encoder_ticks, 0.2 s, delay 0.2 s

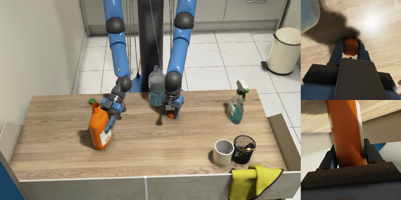R joints -8 32 43 -71 -38 84, 774 -244 110, 79 -47 -39, 51 86 0, 61. L joints -14 40 37 0 -77 166, 628 83 18, 0 0 -100, 47 88 0, 38. Torso joints 690. Camera 1665 -28 1169, -70 0 -71, 3 100 -2
1953,2412,2541,1238,1621,3006,61,1893,2503,2471,2048,1172,3933,38,690

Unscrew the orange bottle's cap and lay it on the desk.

1954,2416,2534,1235,1622,3009,94,1893,2503,2470,2048,1171,3933,78,690
